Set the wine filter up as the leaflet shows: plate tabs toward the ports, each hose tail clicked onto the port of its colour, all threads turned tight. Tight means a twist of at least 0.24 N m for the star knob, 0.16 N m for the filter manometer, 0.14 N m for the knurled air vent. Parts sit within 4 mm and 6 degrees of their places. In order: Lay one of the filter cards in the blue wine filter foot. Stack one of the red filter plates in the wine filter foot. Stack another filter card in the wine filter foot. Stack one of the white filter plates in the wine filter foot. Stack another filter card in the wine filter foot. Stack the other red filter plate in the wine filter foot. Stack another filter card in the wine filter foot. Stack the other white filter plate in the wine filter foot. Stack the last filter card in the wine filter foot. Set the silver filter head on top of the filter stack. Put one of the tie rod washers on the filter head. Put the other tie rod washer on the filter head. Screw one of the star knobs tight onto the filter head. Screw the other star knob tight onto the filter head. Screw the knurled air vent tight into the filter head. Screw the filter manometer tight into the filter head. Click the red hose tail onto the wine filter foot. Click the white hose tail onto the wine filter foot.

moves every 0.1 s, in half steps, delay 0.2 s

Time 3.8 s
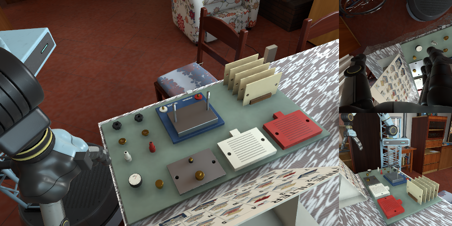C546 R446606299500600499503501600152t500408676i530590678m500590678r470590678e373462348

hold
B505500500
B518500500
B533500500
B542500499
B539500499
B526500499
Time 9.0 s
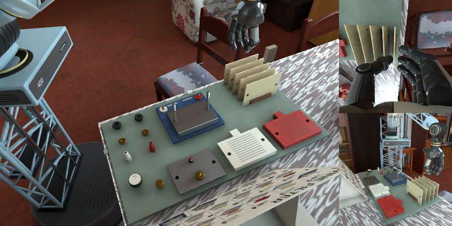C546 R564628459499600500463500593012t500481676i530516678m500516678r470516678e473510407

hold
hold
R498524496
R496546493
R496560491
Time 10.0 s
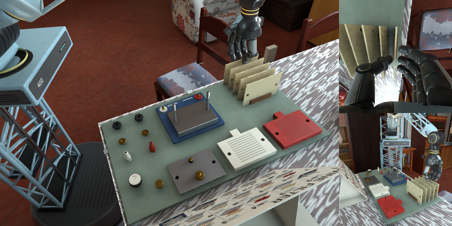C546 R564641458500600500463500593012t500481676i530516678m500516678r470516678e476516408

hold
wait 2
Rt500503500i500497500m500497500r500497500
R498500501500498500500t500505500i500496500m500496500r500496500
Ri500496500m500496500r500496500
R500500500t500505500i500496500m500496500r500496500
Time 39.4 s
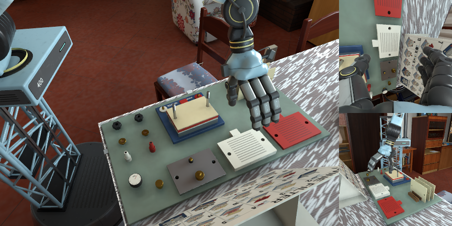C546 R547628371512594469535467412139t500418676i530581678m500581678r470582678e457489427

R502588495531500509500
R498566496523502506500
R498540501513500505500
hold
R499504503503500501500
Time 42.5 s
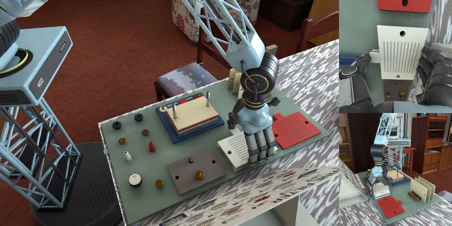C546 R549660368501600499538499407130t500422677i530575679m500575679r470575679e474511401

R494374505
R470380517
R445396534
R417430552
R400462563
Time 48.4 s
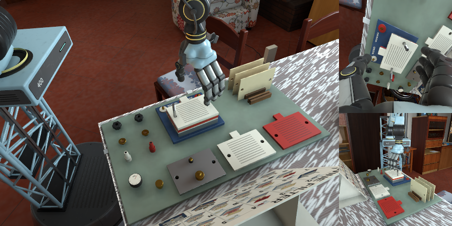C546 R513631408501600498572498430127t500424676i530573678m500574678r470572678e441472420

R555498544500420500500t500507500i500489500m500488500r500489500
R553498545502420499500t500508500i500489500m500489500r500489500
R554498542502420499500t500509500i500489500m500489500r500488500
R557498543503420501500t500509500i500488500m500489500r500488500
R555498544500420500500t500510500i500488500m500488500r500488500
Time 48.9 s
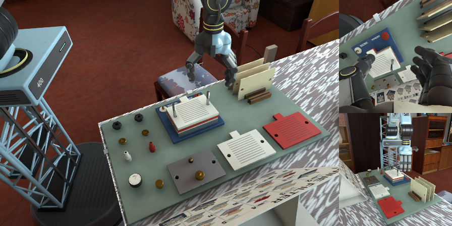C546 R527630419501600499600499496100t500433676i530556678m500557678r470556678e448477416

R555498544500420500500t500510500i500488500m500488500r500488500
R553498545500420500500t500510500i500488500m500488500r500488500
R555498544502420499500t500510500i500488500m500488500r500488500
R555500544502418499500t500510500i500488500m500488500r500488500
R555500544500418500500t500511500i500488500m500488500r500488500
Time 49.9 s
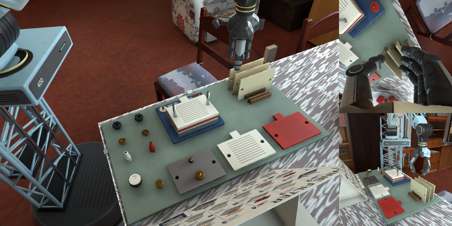C546 R556629441500600500518500598038t500461676i530521678m500522678r470521678e465496408

R541500533500438500500t500513500m500498500
R530498525499454498500t500503499r500498500
R519498515501472497500t500511496i500493498m500493498r500493498
Rt500503500i500499500m500499500r500499500
Rt500504500i500501500m500501500r500501500
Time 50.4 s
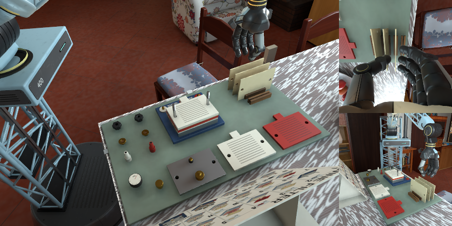C546 R566629449500600499464501593018t500476676i530517678m500517678r470517678e472508408

Rt500498501i500502501m500502501r500502501
R500500500500500500500t500508497i500496499m500496499r500496499
Rt500501500i500501500m500501500r500501500
R500504500t500501501
R500522500i500503501
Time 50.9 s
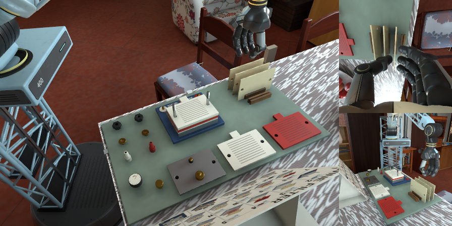C546 R567629450501600500462501592009t500482674i530514677m500514678r470514678e472509408

R500544500
R500554500501500502500
R498548501
R498538501
R500530500
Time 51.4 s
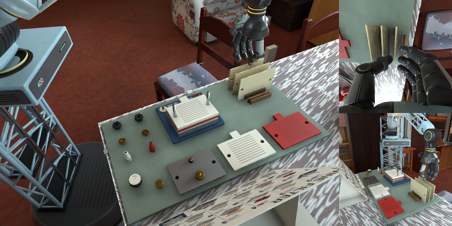C546 R567637450500600500462500592013t500481676i530517678m500517678r470517678e475513408

R500520500
hold
hold
hold
hold
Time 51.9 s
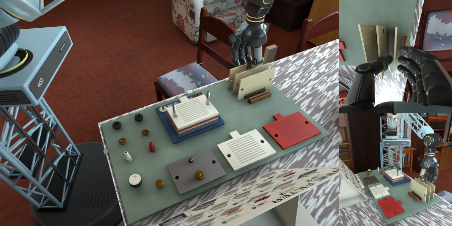C546 R567643450500600500462500592013t500481676i530517678m500517678r470517678e476516409

Rt500502500i500498500m500499500r500499500
Rt500505500i500495500m500495500r500495500
Ri500495500
R500500500502498499500t500505500i500495500m500495500r500495500
Rt500505500i500494500m500495500r500495500
R499496498t500505500i500494500m500495500r500495500
R498476501t500501500i500499500m500498500r500498500
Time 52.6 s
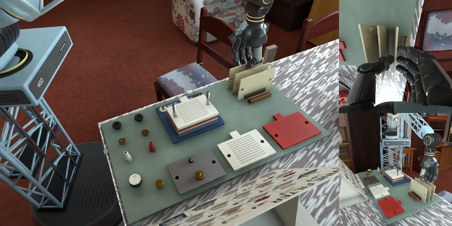C546 R567643450500600500461500592004t500485676i530512678m500512678r470512678e476516408

R498450501500502500500t500508496i500496497m500497498r500497498
R500422500t500515493i500493496m500494497r500494497
R500404500498502501500t500520490i500490495m500491496r500491496
R501388502492500497500t500518491m500491496r500491496
R496382500484500495500t500518491i500490496m500490496r500490496
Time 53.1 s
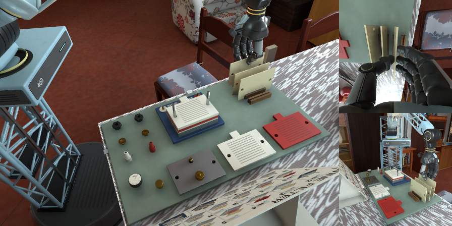C546 R567634450501600501462499592000t500487676i530510678m500510678r470510678e474511407

R467402487467500487500e445420543
R438436470451500482500
R410472453445500478500
R395494445445500478500
R388508437446500480500
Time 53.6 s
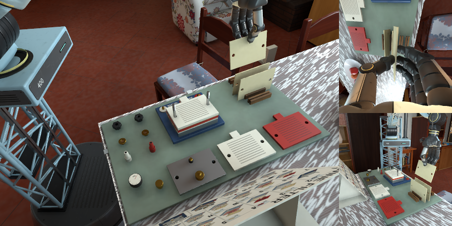C546 R561610447509598481463521591000t500488675i530510678m500510678r470510678e462493415

R386510436446502480500
R387510438446502480500e448472579
R387512438446500480500e461488579
R388514435446500480500e473504580
R388516435445502478500e486520585
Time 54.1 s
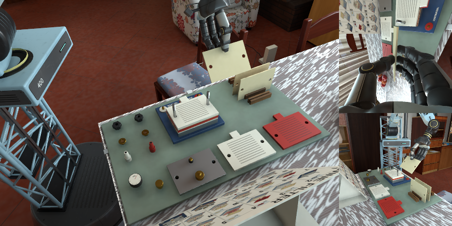C546 R534610431525577441472564571000t500488675i530510678m500510678r470510678e444477434

R391528438447502479500
R403546443451502482500
R428566458462500487500
R454576474476500492500
R477568485487502495500
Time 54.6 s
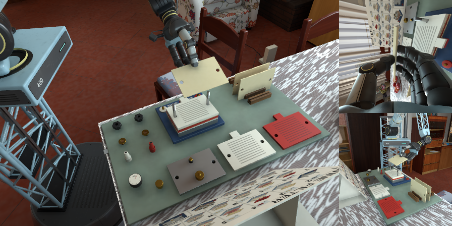C546 R508616415535540415486592537000t500488675i530510678m500510678r470510678e441483454

R489550492
R497526499
hold
hold
hold
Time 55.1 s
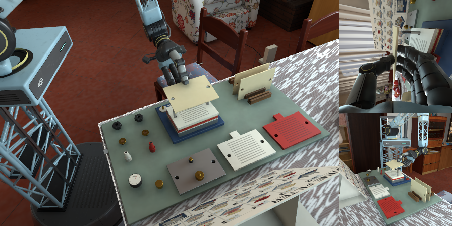C546 R501629411536528411490596526000t500488675i530510678m500510678r470510678e449499465

R501512497
R501522497502500499500
R501526497
R500524500
R500526500503498501500
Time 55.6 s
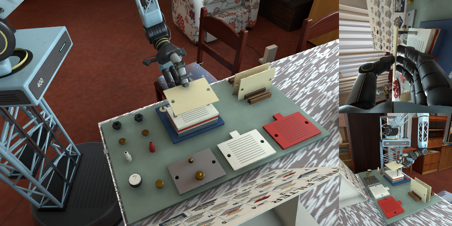C546 R502632411536529411490596527000t500488675i530510678m500510678r470510678e450501466

R500528500505498502500
R502528499509500505500
R501528497512500505500
R501520497
hold
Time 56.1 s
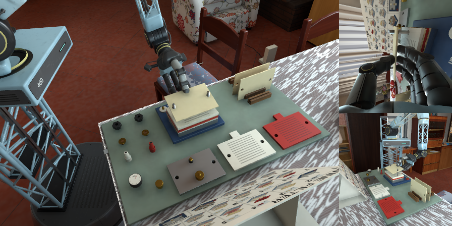C546 R502639411536533413488594531000t500488675i530510678m500510678r470510678e453504466

hold
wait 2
Rr500489496
Rt500509496i500495498m500495498r500494498
Rt500501500i500499500m500499500r500500501
Rt500499500i500501500m500501500r500501500
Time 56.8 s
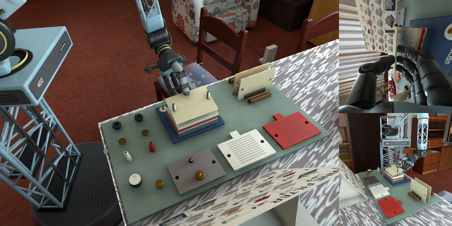C546 R502641411536536414487593533000t500488675i530510678m500510678r470510678e454504465

R500500500500498500500
R495496509t500500499i500501499m500501499r500501499
R489490523500500500500t500499499i500501499m500501499r500501499e492492502
R485468537500502500500t500496500i500505500m500505500r500505500e479474499
R484436539t500491500i500509500m500508500r500508500e463448494
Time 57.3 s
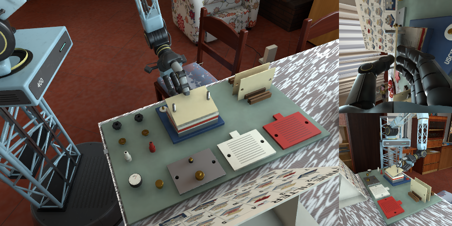C546 R501641411536536414487593533003t500486676i530511678m500512678r470512678e453504465

R493412530509506491500t500489500i500511500m500511500r500511500e450420476
R507406514527516473500t500488500i500512500m500512500r500512500
R536436491543528456500t500488500i500512500m500512500r500512500
R570482474553538445500t500487500i500512500m500512500r500512500
R594520465558546442500t500487500i500512500m500512500r500512500
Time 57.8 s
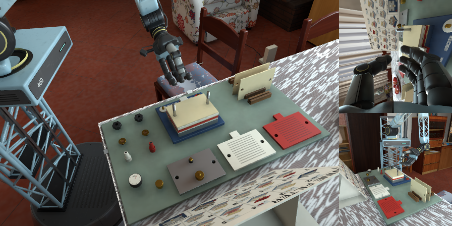C546 R499625419535540415496591541023t500476676i530522678m500522678r470522678e444489460

R604534462561550443500t500487500i500512500m500512500r500512500
R601532461560554446500t500488500i500512500m500512500r500512500
R600532459559556448500t500488500i500512500m500512500r500512500
R601534461558562451500t500487500i500512500m500512500r500512500
R601534461557566454500t500487500i500512500m500512500r500512500e546522421
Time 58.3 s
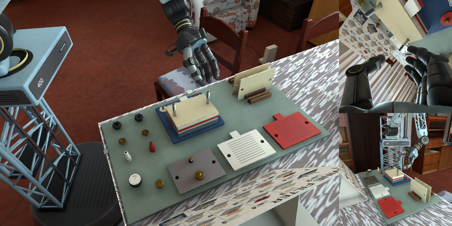C546 R521628412528563428556551566058t500459676i530540678m500540678r470540678e447484445

R601534461555570457500t500487500i500512500m500512500r500512500e550530415
R602536458553572463500t500487500i500512500m500512500r500512500
R603536460552576465500t500487500i500512500m500512500r500512500
R601536461552578470500t500487500i500511500m500512500r500512500
R600536459548580476500t500487500i500511500m500512500r500511500
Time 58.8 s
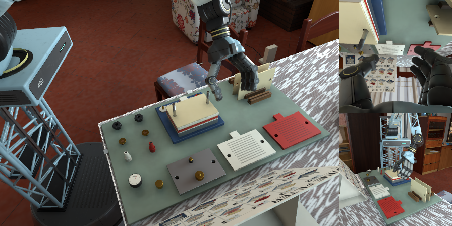C546 R546636402519583448596496529093t500441676i530558678m500558678r470558678e459491427

R600536459547584481500t500486500i500511500m500511500r500511500
R599538460544584485500t500488500i500512500m500511500r500511500
R596536464541582489500t500489500i500511500m500510500r500511500e554604415
R590534466537578493500e548612425
R581532469530570498500
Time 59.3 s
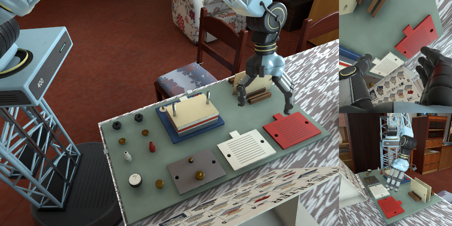C546 R571645393509596474586479453130t500422676i530575678m500575678r470575679e473510406

R567530473527562500500
R551522481521548501500
R535516485514532502500
R518508496507516501500
R506504499
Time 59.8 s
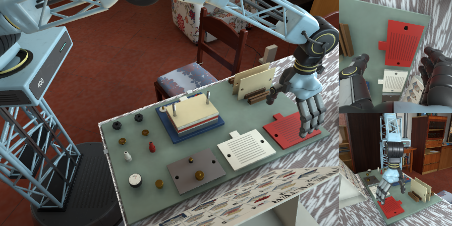C546 R590652386501600496544496410144t500416676i530583678m500582678r470583678e483538393

hold
hold
hold
hold
R502520499
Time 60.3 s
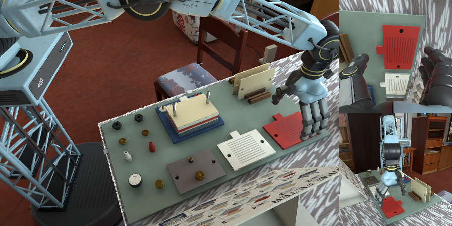C546 R592653385501600499537499407144t500415676i530583678m500582678r470583678e484543392

R505542497
R504556498
R504548498
R500534500
R500526500
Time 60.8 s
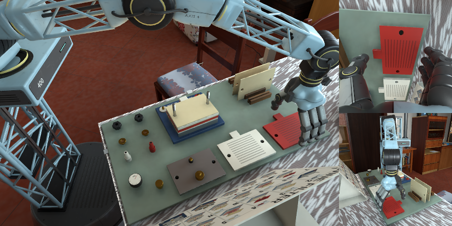C546 R593661385500600499537499407144t500415676i530583678m500582678r470583678e485549392

R501514502
hold
hold
R498502501
Rt500501499
hold
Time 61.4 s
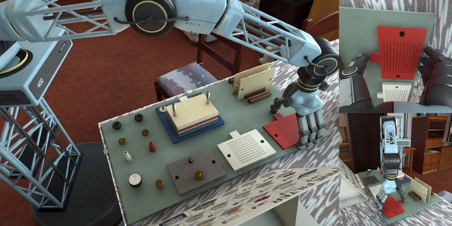C546 R593665385501600499538499407144t500415676i530583678m500582678r470583678e486554392

Rt500504500i500497500m500496500r500497500
Rt500505500i500495500m500495500r500494500
Ri500495500m500495500r500491500
Rt500505501i500495500m500495500r500496500
Ri500495500m500495500r500501500
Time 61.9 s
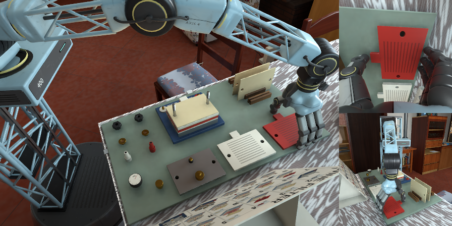C546 R593665385501600499537499407139t500416675i530580678m500579678r470580678e486553392

Rt500505501m500499500
R500502500i500499500
Rt500506500
Rt500507502i500496501m500495501r500497501
Rt500520504i500488502m500488502r500490502
Rt500532504i500481503m500481503r500483503
